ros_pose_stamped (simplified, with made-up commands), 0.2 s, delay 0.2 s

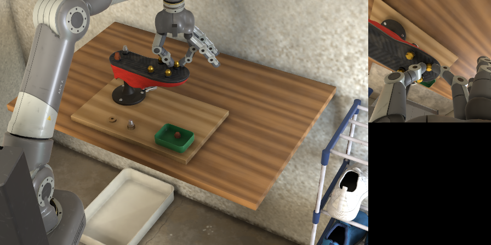R 659 -237 191, 0 0 -100, 19 -98 0, 10, tips 0 -20 175, 30 115 165, 0 14 177, -30 115 165. Camera -824 -575 1211, 75 17 -64, 19 -98 -3
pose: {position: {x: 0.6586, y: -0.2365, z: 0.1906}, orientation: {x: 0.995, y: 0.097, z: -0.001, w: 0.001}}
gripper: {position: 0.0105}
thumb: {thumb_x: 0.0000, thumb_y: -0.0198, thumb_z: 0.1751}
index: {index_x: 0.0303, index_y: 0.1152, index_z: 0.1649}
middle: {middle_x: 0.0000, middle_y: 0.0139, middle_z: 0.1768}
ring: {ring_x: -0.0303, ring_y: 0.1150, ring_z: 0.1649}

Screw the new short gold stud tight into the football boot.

pose: {position: {x: 0.6575, y: -0.2359, z: 0.1906}, orientation: {x: 0.947, y: -0.322, z: -0.002, w: 0.001}}
gripper: {position: 0.0000}
thumb: {thumb_x: 0.0000, thumb_y: -0.0059, thumb_z: 0.1701}
index: {index_x: 0.0303, index_y: 0.1059, index_z: 0.1711}
middle: {middle_x: 0.0000, middle_y: -0.0055, middle_z: 0.1683}
ring: {ring_x: -0.0303, ring_y: 0.1017, ring_z: 0.1735}
